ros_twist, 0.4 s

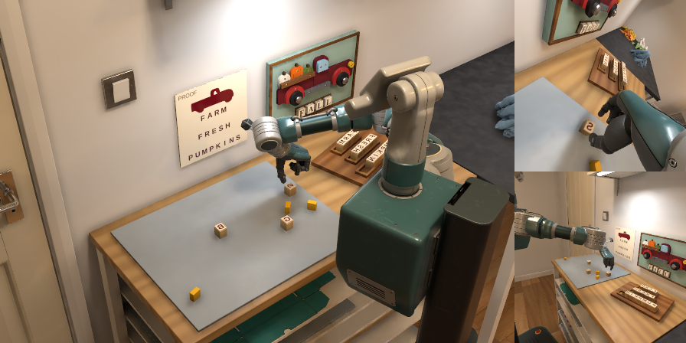R 514 -325 76, -1 -1 -100, -20 -98 1, 22, tips 15 21 124, 15 73 125, 6 43 74, -10 40 66, -21 39 59. Base. Camera -325 937 1220, 48 -64 -60, -80 -61 0

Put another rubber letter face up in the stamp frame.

twist: {linear: {x: -0.001, y: 0.001, z: -0.009}, angular: {x: -0.01, y: 0.00, z: -0.02}}
gripper: {position: 0.022}
thumb: {thumb_x: 0.000, thumb_y: 0.000, thumb_z: 0.000}
index: {index_x: 0.000, index_y: 0.000, index_z: 0.000}
middle: {middle_x: 0.000, middle_y: 0.000, middle_z: 0.000}
ring: {ring_x: 0.000, ring_y: 0.000, ring_z: 0.000}
little: {little_x: 0.000, little_y: 0.000, little_z: 0.000}
cmd_vel: {linear: {x: 0.000, y: 0.000}, angular: {z: 0.000}}
